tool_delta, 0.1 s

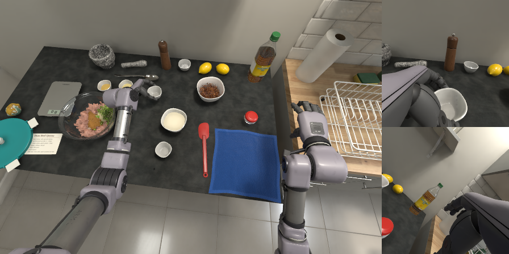R 381 543 267, 22 84 51, 5 -53 85, 96, tips 15 -12 123, 26 105 124, 5 106 125, -16 106 122, -40 102 103. L -186 686 498, 62 77 14, 22 0 -98, 60, tips 15 -8 124, 24 -85 126, 5 -81 126, -12 -43 56, -28 -40 51. Base. Head 7 66. Camera 758, 0 91 41, 100 0 0

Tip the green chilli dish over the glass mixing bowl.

R500500500500500500500t500500500 L489499525501500500485t501481499i499509500m500509498r500500500l500500500
